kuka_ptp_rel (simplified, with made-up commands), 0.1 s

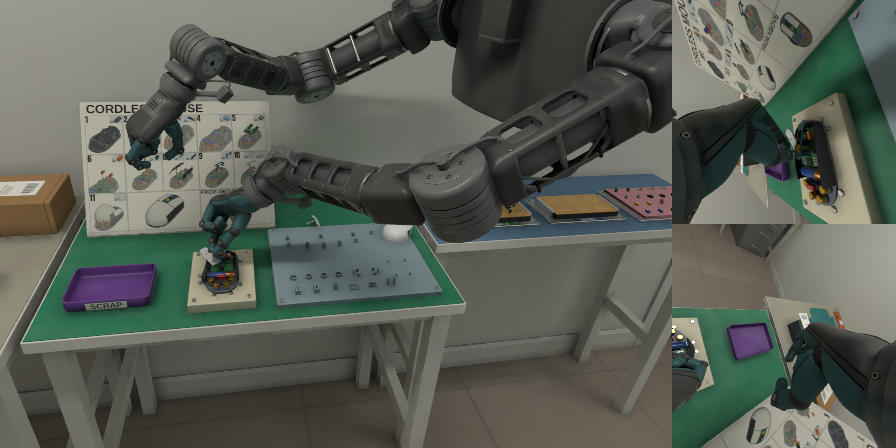R joints 44 39 -38 96 34 -83 7, 621 -279 213, -1 -33 -95, 94 32 -12, 17, tips 17 25 106, 17 70 108, 6 43 74, -10 41 66. L joints 58 -5 -93 68 16 -50 11, 549 -189 61, 57 24 -78, -30 95 7, 0, tips 15 -38 125, 16 -54 125, 6 -44 70, -10 -40 63. Torso joints 424. Base. Camera 710 618 587, -40 -77 -50, -90 44 5

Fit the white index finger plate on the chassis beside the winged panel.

R: GRIP(17.1)
L: PTP_REL {A1 0.18, A2 -0.20, A3 0.12, A4 -0.37, A5 0.31, A6 0.12, A7 -0.28}
